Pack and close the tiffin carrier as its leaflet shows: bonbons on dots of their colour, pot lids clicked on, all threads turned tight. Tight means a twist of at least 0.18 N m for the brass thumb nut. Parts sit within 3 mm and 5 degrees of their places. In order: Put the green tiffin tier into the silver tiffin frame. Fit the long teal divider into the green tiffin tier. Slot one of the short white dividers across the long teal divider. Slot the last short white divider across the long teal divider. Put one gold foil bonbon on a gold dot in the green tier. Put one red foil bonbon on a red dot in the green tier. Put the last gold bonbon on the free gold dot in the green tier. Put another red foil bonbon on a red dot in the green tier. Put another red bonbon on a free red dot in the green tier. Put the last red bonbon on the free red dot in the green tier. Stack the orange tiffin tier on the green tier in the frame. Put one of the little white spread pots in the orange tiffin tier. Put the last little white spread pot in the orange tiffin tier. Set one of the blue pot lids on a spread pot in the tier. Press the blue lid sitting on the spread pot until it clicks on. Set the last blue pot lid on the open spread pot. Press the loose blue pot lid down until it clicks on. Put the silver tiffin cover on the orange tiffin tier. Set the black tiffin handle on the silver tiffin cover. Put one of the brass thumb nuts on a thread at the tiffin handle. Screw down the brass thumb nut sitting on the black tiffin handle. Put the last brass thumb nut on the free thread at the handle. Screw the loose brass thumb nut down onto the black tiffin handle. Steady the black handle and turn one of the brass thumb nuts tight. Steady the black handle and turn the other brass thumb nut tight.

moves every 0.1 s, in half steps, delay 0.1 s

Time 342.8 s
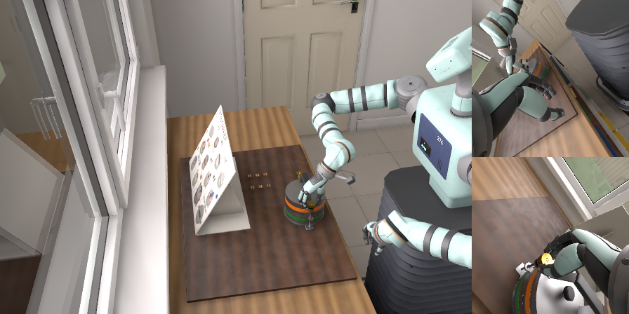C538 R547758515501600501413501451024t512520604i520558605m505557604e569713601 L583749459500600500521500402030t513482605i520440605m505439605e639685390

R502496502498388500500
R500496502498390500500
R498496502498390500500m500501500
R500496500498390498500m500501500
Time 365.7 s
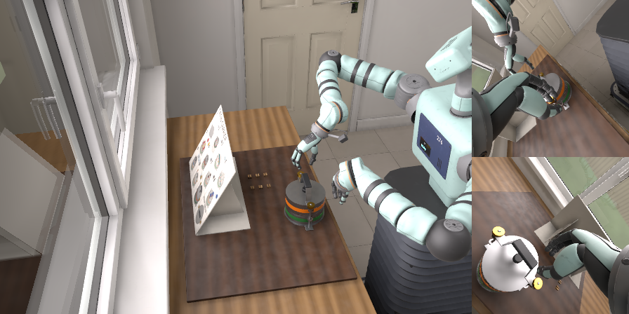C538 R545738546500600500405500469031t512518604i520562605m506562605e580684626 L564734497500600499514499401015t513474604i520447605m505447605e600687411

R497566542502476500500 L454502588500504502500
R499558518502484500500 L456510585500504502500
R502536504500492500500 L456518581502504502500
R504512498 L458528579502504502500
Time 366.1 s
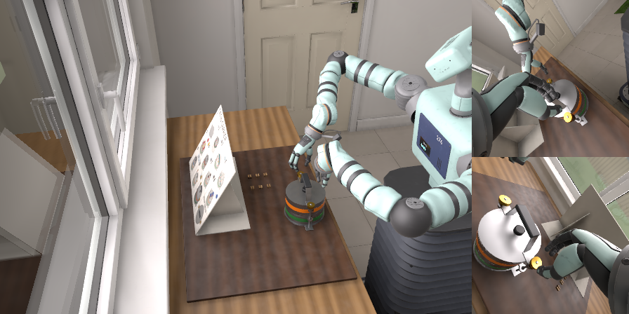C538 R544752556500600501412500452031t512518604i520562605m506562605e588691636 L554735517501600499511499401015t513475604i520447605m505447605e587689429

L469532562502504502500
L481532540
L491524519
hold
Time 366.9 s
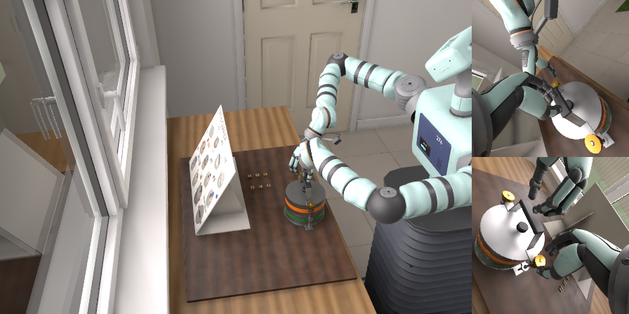C538 R544754556500600500413500451031t512518604i520562605m506562605e589692636 L546743532500600500508500400015t513475604i520447605m505447605e581695446

hold
R502496496
hold
hold
L502496498
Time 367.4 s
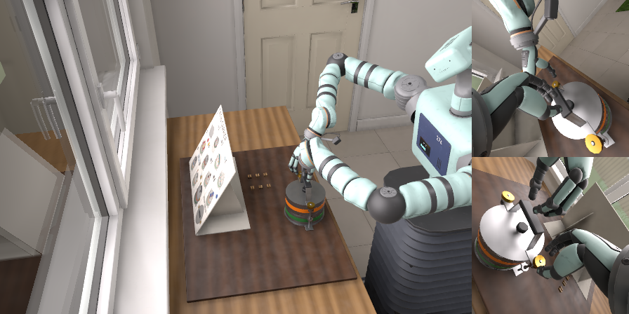C538 R544753556500600500413500451031t512518604i520562605m506562605e588692636 L546743532500600500508500400015t513475604i520447605m505447605e581695446

hold
R504500498 L504498498
R504506496 L504506498
R504510494m500499500 L504512498
R504512494t501507499i500497500m500496499 L502512498
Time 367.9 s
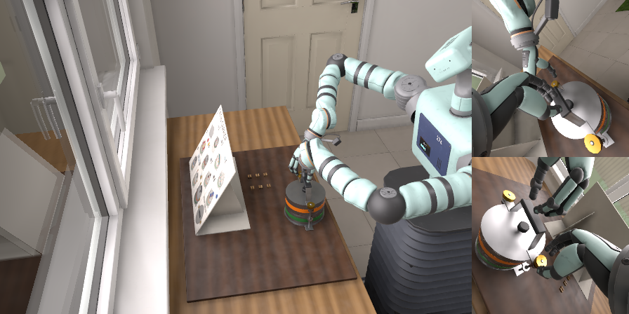C538 R544755555500600500413500451031t512518604i520562605m506562605e588693636 L546745532500600500508500400015t513475604i520447605m505447605e581696445

R504512496t501500500i500501500m500499500 L502510498
R504512498t500499500i500499500 L504508500
R504510498t500501500i500497500m500497500 L504510500
Rt500503500i500491500m500495500 L502514498
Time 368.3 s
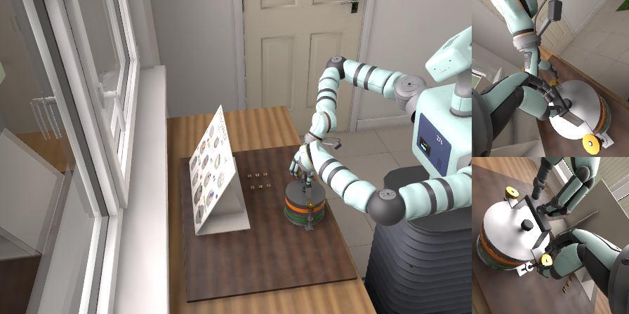C538 R545758555500600500413500451028t513519604i520560605m506560605e587695635 L546746532500600500508500400016t513475604i520447605m505447605e581697446

Rt500509500i500491500 L502518498
Rt500503500i500496500m500495500 Lt500501501
R498498500500502500500t500503500i500497500m500501500 Lt501494499i500502500m500503499
R498498500500504500500t501506498i500497499m500495498 Lt502486496i499506498m500506498
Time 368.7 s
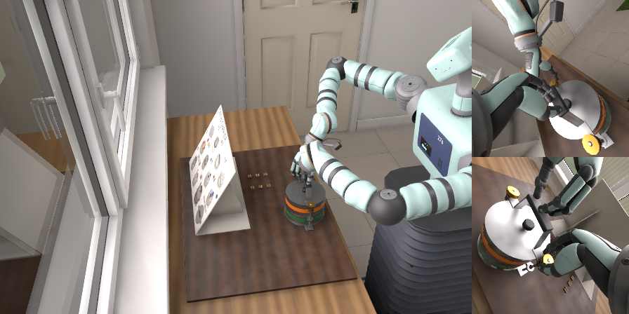C538 R545758555500600500413500451019t513523604i520553605m506556606e587696635 L546746532500600500508500400016t513475604i520447605m505447605e581698446

R500498498500508500500t502518494i499492497m499490496 Lt502480493i499510497m500509496
R500498498500520500500t503526489i498488495m499486494 Lt502484494i499508497m500506497
R498498498500532500500t501519494i498492497m499489496 Lt499510503i501495502m500494502
R500496498500538500500i498491498m499488496 Li501490504
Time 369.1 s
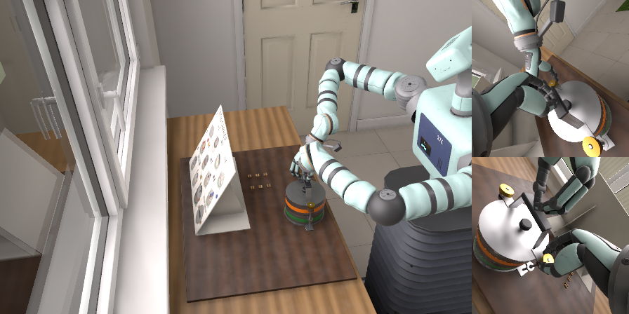C538 R544759555500600500406500465015t514525604i520551604m505555605e585697633 L546747533500600500508500400000t514462600i519454602m505453602e581698446

R500496498502538500500t500521493i498490497 Lt499513504i502489504
R500498500502536500500t501519493i499491497 Lt499513504i502488504m501494503
R500498500500536500500 Lt499514504i502488504m501494503
R498498500500538500500e478498474 Lt499514504i502487504
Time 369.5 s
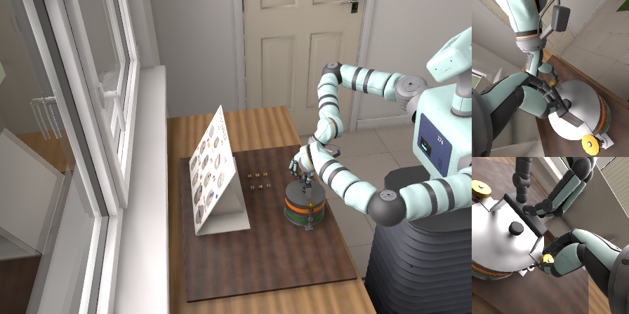C538 R544758555500600500400500492015t513525604i520551605m504556606e581699629 L546746532500600501508501400007t513469603i519450604m505448604e581698446

R498498500500538500500m500488495 Lt499514503i502488503m500495503
R500498500500536500500t501519493 Lt499513502i502488502m500496502
R500498500500536500500 Lt499512502
R500498500500538500500t501521492i498491496m500487494 Lt499510501
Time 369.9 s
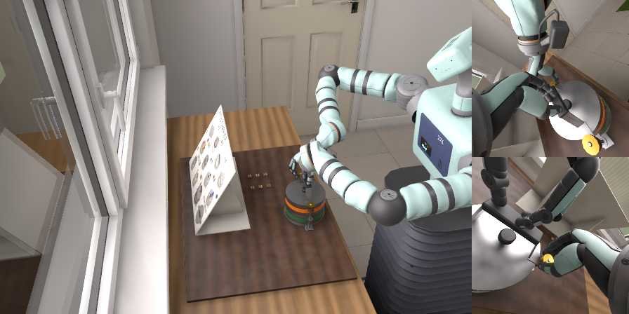C538 R544758555500600500401500517015t513525604i520551605m505556606e578698624 L546746532500600501508501400017t513476605i520445606m505446606e581698446

R500498500500534500500t501519493i498491497m500488495
R500498500t501522491i498490496m500486494 Li501495501
Rt502525489i498488495m500485493 Lt499506501i500496501
Rt502527488i498487495m500484493
